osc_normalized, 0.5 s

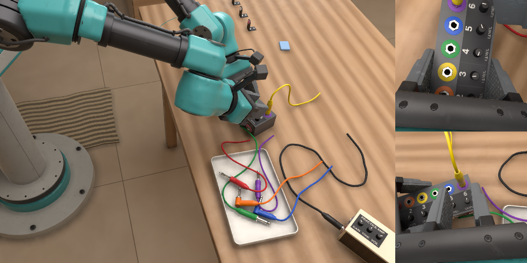R 920 -40 97, 63 54 -56, 65 -76 0, 29. L 879 27 40, 52 -43 -73, -64 -77 0, 70. Camera 928 -645 749, -14 60 -79, 96 27 3

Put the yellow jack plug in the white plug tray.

[0.104, 0.093, -0.089, 0.000, 0.000, 0.000, 0.39, -0.002, -0.001, -0.003, 0.000, 0.000, 0.000, -0.17]
